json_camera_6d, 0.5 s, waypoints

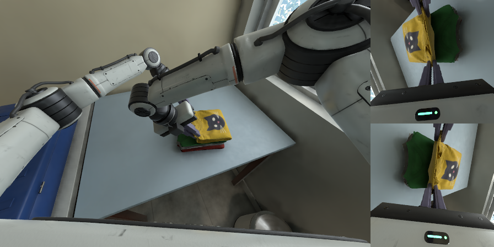R 40 41 486, 52 37 77, 82 -45 -35, 7. L 18 -72 583, 56 59 59, -83 44 35, 6. Base. Head 3 50. Camera 1315, 0 -64 -76
{"right": {"position": [0.040, 0.041, 0.486], "rotation": [-0.216, -0.815, 0.538, 0.825, -0.447, -0.346], "gripper": 0.007}, "left": {"position": [0.018, -0.072, 0.583], "rotation": [0.056, 0.682, -0.729, -0.829, 0.438, 0.347], "gripper": 0.006}, "base": [0.000, 0.000, 0.000], "head": [0.053, 0.871]}

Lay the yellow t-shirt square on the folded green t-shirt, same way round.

{"right": {"position": [0.021, 0.054, 0.497], "rotation": [-0.210, -0.823, 0.528, 0.856, -0.416, -0.308], "gripper": 0.005}, "left": {"position": [0.000, -0.060, 0.594], "rotation": [0.065, 0.684, -0.727, -0.860, 0.407, 0.307], "gripper": 0.004}, "base": [0.000, 0.000, 0.000], "head": [0.053, 0.869]}
